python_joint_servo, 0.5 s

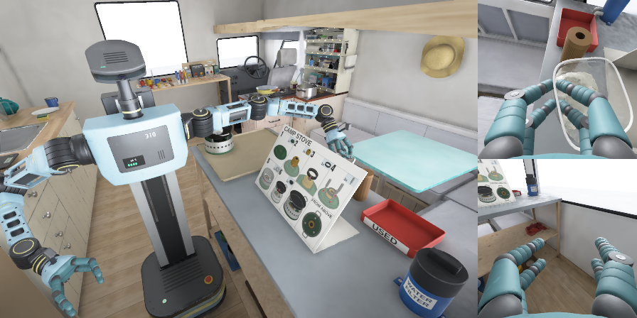R joints -52 56 19 128 134 -22 0, 401 -228 50, 68 68 -26, 71 -71 0, 74, tips 18 -27 131, 19 63 131, -19 63 131, -19 -27 131. L joints 79 102 -94 47 146 -61 27, 344 772 114, 71 -2 -70, 9 -99 12, 0, tips 19 5 127, 19 -10 130, -19 -8 132, -19 7 132. Torso joints 642. Base. Camera 919 13 637, -79 35 -51, 44 90 -6
right.servo_j([-0.907, 0.980, 0.337, 2.231, 2.343, -0.389, -0.001])
right.gripper.move(0.074)
right.move_thumb(0.018, -0.027, 0.131)
right.move_index(0.019, 0.063, 0.131)
right.move_middle(-0.019, 0.063, 0.131)
right.move_ring(-0.019, -0.027, 0.131)
left.servo_j([1.381, 1.779, -1.645, 0.818, 2.540, -1.058, 0.467])
left.gripper.move(0.000)
left.move_thumb(0.019, 0.005, 0.127)
left.move_index(0.019, -0.010, 0.130)
left.move_middle(-0.019, -0.008, 0.132)
left.move_ring(-0.019, 0.007, 0.132)
torso.move(0.642)
base.move(0.000, 0.000, 0.000)

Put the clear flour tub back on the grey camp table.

right.servo_j([-0.907, 0.979, 0.336, 2.230, 2.343, -0.390, -0.003])
right.move_ring(-0.019, -0.026, 0.131)
left.servo_j([1.394, 1.759, -1.765, 0.797, 2.655, -1.021, 0.390])
left.move_thumb(0.020, 0.001, 0.125)
left.move_index(0.019, -0.003, 0.126)
left.move_middle(-0.019, 0.004, 0.127)
left.move_ring(-0.019, -0.004, 0.127)
